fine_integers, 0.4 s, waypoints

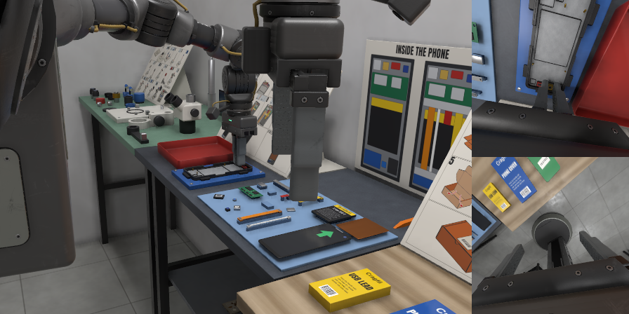R 318 -161 1061, 0 0 -100, -31 -95 0, 110. L 552 573 813, 0 -5 -100, -12 99 -5, 11. Base. Camera 135 -508 1188, 34 89 -30, 94 -35 1
31838,-16090,106124,30989,-4964,-45,11000,55154,57282,81261,-1818,31337,-751,1060,0,0,0

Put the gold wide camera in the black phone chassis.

31827,-16098,106129,30991,-4965,-44,11000,55205,57299,80917,-1823,31334,-748,1360,21,2,-1
